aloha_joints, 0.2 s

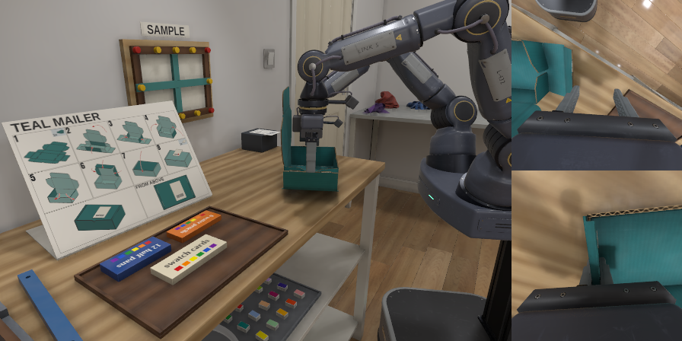R joints -13 47 0 83 -24 56 27, 538 -113 18, 0 0 -100, 0 100 0, 9. L joints -2 31 -6 76 -18 73 3, 534 279 136, 0 0 -100, -1 100 0, 64. Torso joints 447. Base. Camera 520 1066 380, 18 -93 -32, -98 -18 -2
[-0.041, 0.542, -0.096, 1.333, -0.316, 1.267, 0.061, 0.58, -0.221, 0.824, -0.005, 1.446, -0.412, 0.985, 0.463, 0.08, 0.447, 0.000, 0.000, 0.000]

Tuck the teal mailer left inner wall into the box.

[-0.041, 0.542, -0.096, 1.333, -0.316, 1.268, 0.060, 0.58, -0.219, 0.832, -0.005, 1.447, -0.411, 0.979, 0.463, 0.07, 0.447, 0.000, 0.000, 0.000]
